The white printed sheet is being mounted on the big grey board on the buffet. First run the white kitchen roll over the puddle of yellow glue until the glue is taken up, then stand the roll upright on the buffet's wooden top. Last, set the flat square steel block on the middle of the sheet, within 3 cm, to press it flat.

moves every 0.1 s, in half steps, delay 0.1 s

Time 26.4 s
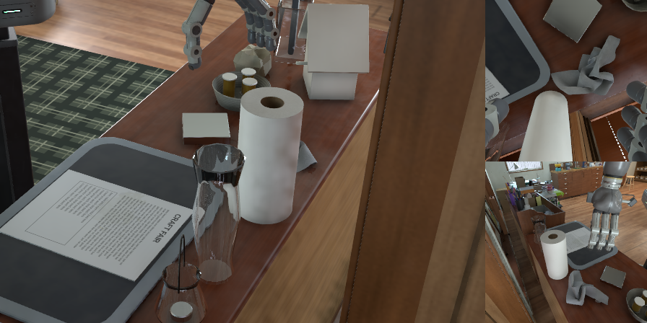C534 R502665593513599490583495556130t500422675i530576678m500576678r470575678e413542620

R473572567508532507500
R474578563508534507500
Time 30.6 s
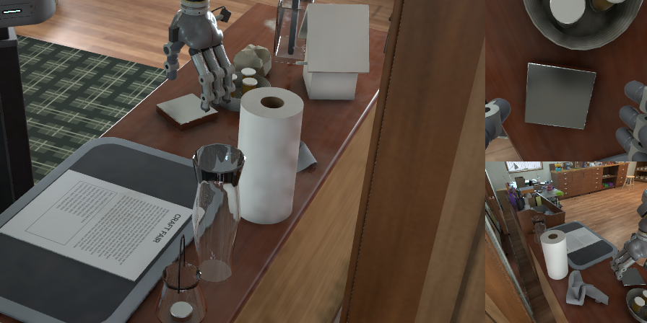C534 R484706632500600500566500424126t500424676i530573678m500573678r470574678e429555647

hold
hold
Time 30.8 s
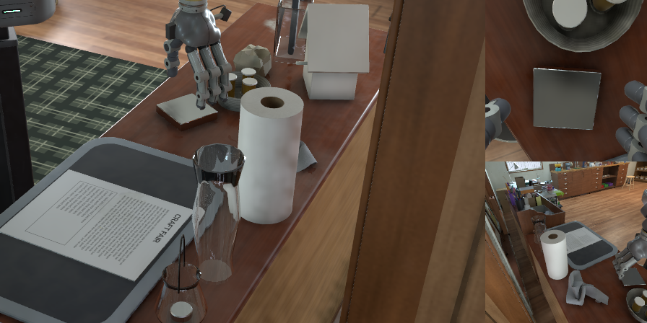C534 R484706633501600500564500423126t500424676i530573678m500573678r470574678e429555648

hold
R492522493500502500500t500503500m500499500r500499500
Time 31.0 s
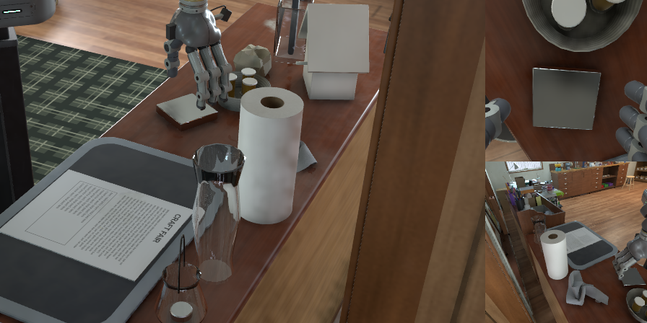C534 R484706633500600500564500423126t500424676i530573678m500573678r470574678e429556648

R486544486500504500500t500506501i500498501m500497501r500497501
R488554487t500503500i500497500m500498500r500497500
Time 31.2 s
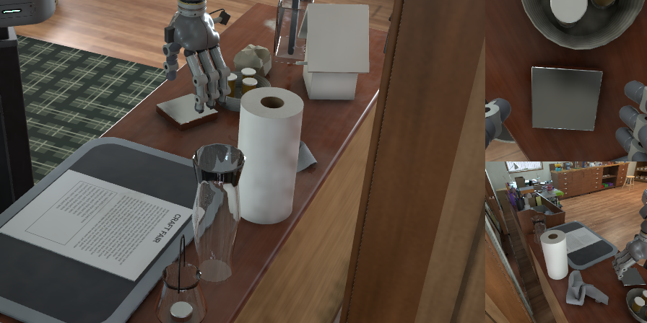C534 R483709632500600500563500423124t500425676i530573678m500573678r470573678e430556647

R494550493500502500500t500504501i500498501m500497501r500498501
R497540497t500508501i500496500m500496500r500496500
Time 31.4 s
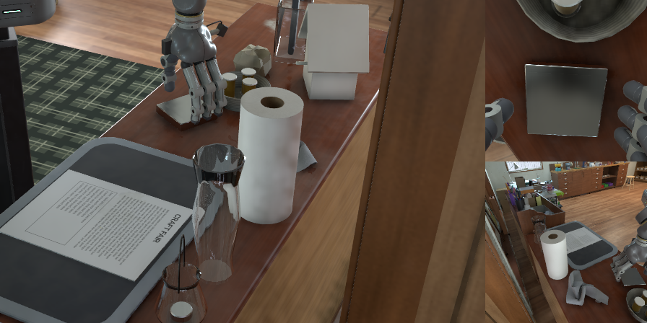C534 R482715631500600500563500422120t500428676i530571678m500571678r470571678e434560646

R498528499t500513502i500495501m500493501r500494501
R498514499t500511501m500495501
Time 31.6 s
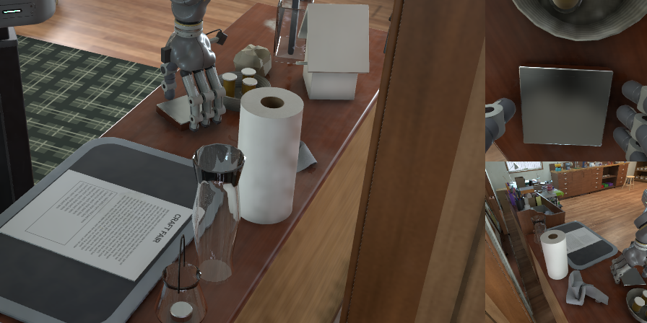C534 R481720630500600500562500422114t500431677i530570679m500569678r470570678e437563645

Rt500494499i500502500m500503500r500502500
R500500500t500490498i500503499r500504499
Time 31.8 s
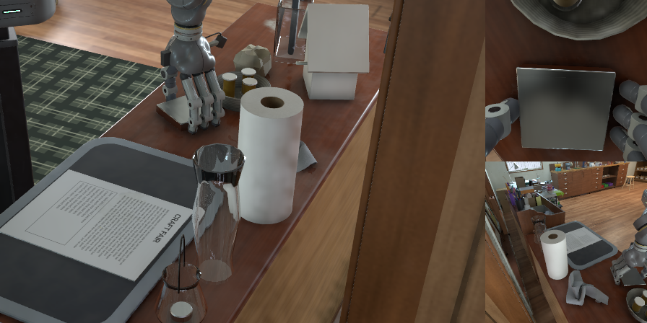C534 R481721631500600500562500422105t500437677i530567679m500565679r470566679e438564645

Rt500489498
Rt500501499i500498499m500497499r500497499
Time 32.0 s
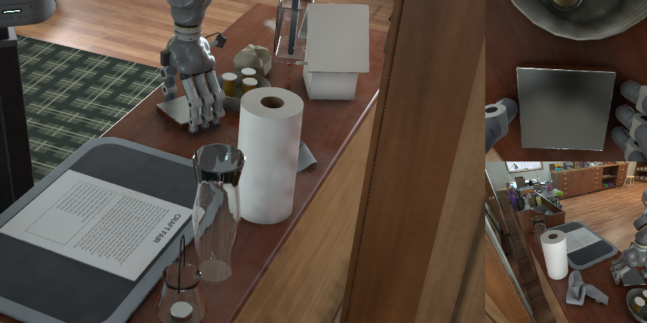C534 R481721630500600500562500422116t500430676i530570679m500569679r470569678e438564645

Rt500514500i500489500m500489500r500488500
Rt500515500i500488500r500488500
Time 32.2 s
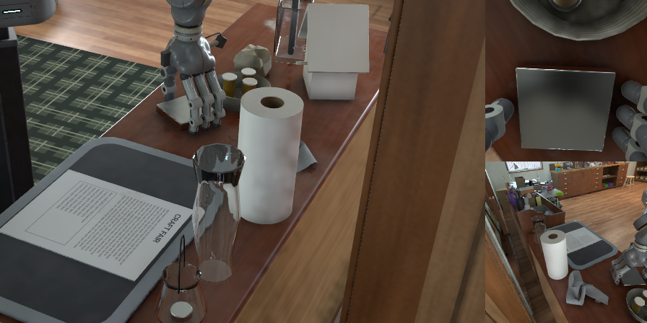C534 R481721630500600500562500422115t500429676i530569678m500568678r470568678e438564645

Ri500488500m500488500r500487500
Rt500493500i500488500m500489500r500488500
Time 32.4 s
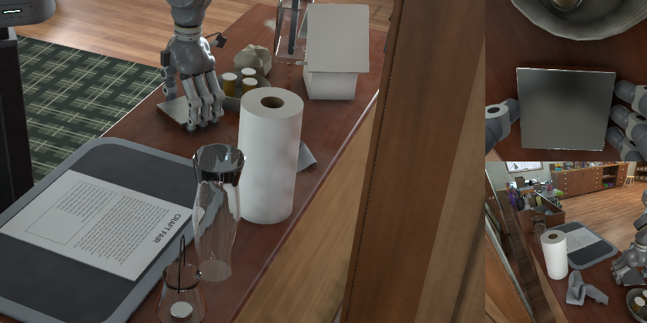C534 R481721631500600500562500422100t500438676i530560678m500561678r470559678e438564645

Ri500488500m500489500r500499500
Rt500502501i500499500m500499500r500498500
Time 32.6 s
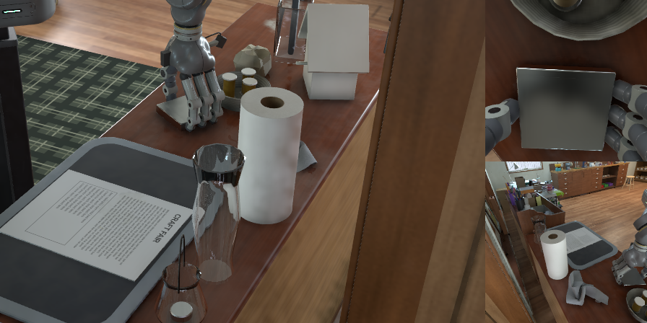C534 R482721630500600500562500422098t500435676i530556678m500556678r470556678e438564645

Rt500518500i500494500m500494500r500493500
Rt500532498i500488499m500488499r500486499
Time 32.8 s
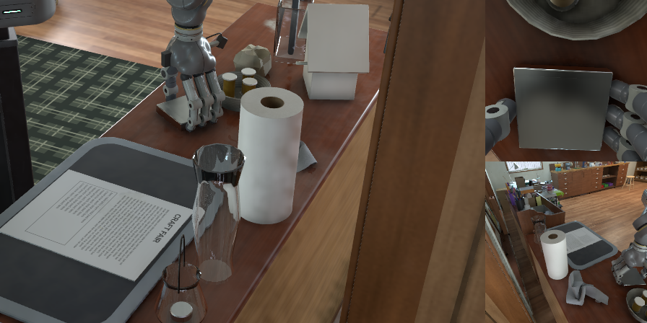C534 R482721630500600500562500422096t500436677i530555678m500555678r470555678e438564644

Rt500532497i500484499m500484499r500483499
Rt500534496i500478498m500478498r500478498
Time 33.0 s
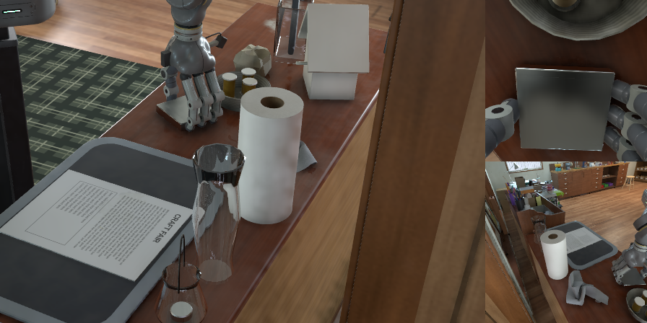C534 R481721630500600500562500422094t500438676i530555678m500555678r470555678e438564645

R500494500r500477498
R500488500
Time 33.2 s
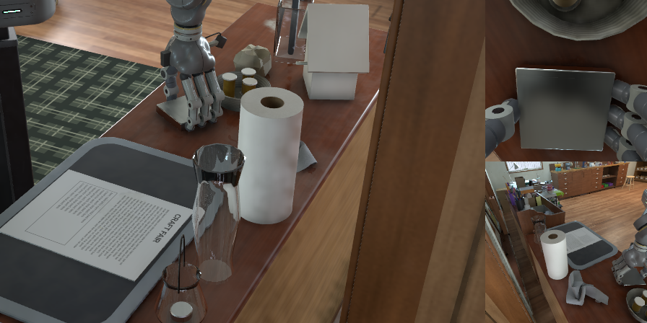C534 R481721630500600500562499422094t500438676i530555678m500555678r470555678e438564645

R499476502
R499462497
